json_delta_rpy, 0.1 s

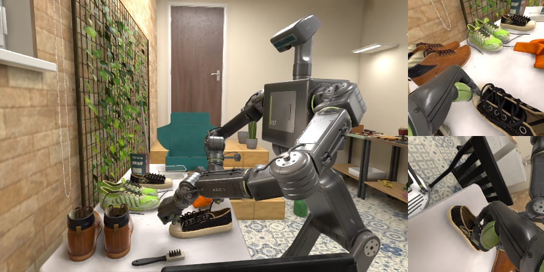R 344 -33 97, 27 -9 -96, -4 99 -10, 0, tips 16 38 107, 19 52 109, 7 45 64, -10 43 57, -22 41 52. L 489 -16 53, -26 -33 -91, -78 62 -1, 0, tips 8 -53 120, 19 -38 121, 6 -46 63, -10 -43 56, -22 -42 51. Base. Camera 643 811 467, -29 -95 -13, -96 29 2

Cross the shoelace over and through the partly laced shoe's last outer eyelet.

{"right": {"position": {"x": 4.5, "y": -1.1, "z": 3.3}, "rotation": {"roll": 0.2, "pitch": -3.6, "yaw": -6.2}, "thumb": {"thumb_x": -0.1, "thumb_y": 1.0, "thumb_z": -1.0}, "index": {"index_x": 1.0, "index_y": -1.9, "index_z": -1.0}, "middle": {"middle_x": 0.0, "middle_y": 0.0, "middle_z": -0.9}}}
